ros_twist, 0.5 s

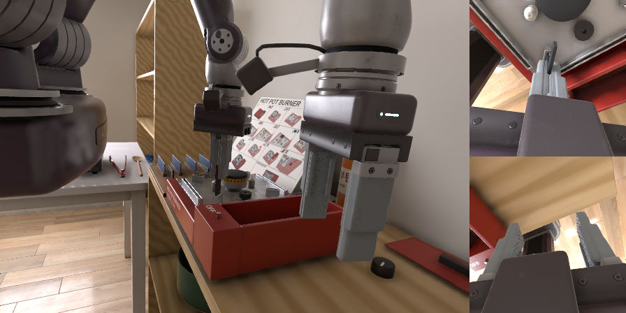R 350 -314 149, 0 0 -100, -26 -97 0, 69. L 344 -33 122, 0 0 -100, 71 -71 0, 3. Base. Camera 158 -492 262, 41 88 -22, 91 -41 7

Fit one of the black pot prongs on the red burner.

right_twist: {linear: {x: 0.000, y: 0.000, z: 0.000}, angular: {x: 0.00, y: 0.00, z: 0.00}}
right_gripper: {position: 0.069}
left_twist: {linear: {x: 0.002, y: 0.003, z: -0.012}, angular: {x: 0.00, y: 0.00, z: 0.00}}
left_gripper: {position: 0.000}
cmd_vel: {linear: {x: 0.000, y: 0.000}, angular: {z: 0.000}}
